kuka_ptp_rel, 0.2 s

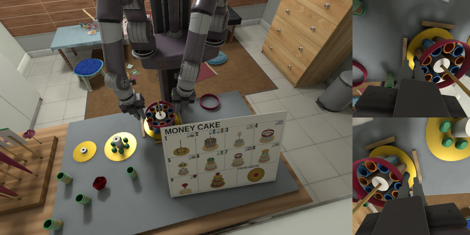R joints 20 13 43 96 19 33 -32, 389 -265 104, 1 19 -98, -7 -98 -19, 13. L joints -34 29 27 88 18 31 14, 402 -86 107, -1 -19 -98, -8 -98 19, 13. Torso joints 667. Base. Camera 885 -193 725, -58 11 -81, 22 97 -3

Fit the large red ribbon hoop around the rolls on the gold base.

R: PTP_REL {A1 -0.01, A2 1.45, A3 0.92, A4 -0.79, A5 0.83, A6 -1.48, A7 -0.97}
R: GRIP(12.7)
L: PTP_REL {A1 -0.02, A2 1.23, A3 0.73, A4 -0.53, A5 0.78, A6 -1.36, A7 -0.89}
L: GRIP(13.2)
